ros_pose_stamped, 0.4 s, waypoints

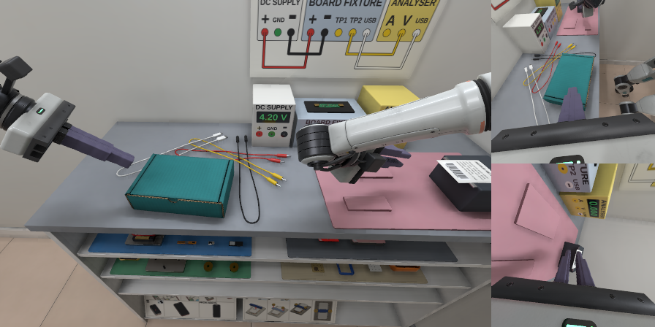R 517 -379 955, 24 -90 -36, 10 -35 93, 14. L 522 222 977, 12 -70 -71, -99 -17 0, 0. Base. Camera 154 -6 1278, 75 -5 -66, -7 -100 0
right_pose: {position: {x: 0.5166, y: -0.3792, z: 0.9547}, orientation: {x: 0.817, y: 0.110, z: 0.071, w: 0.561}}
right_gripper: {position: 0.0135}
left_pose: {position: {x: 0.5218, y: 0.2217, z: 0.9775}, orientation: {x: 0.707, y: -0.595, z: 0.292, w: 0.246}}
left_gripper: {position: 0.0000}
base: {forward: 0.0000, left: 0.0000, turn_left: 0.000}

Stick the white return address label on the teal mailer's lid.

right_pose: {position: {x: 0.4893, y: -0.4496, z: 0.9344}, orientation: {x: 0.755, y: 0.030, z: 0.042, w: 0.654}}
right_gripper: {position: 0.0175}
left_pose: {position: {x: 0.5219, y: 0.2219, z: 0.9773}, orientation: {x: 0.707, y: -0.595, z: 0.292, w: 0.245}}
